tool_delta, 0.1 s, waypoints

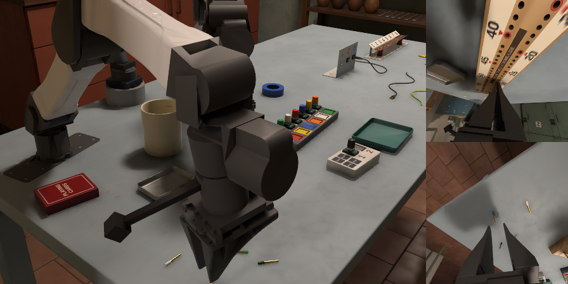R -8 410 436, 15 98 10, -52 0 85, 26. L 34 406 721, 4 84 -53, 100 -2 5, 3. Camera 441, 0 46 89, 100 0 0

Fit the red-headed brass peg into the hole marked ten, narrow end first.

R501500503500499501500 L500500500500500500497
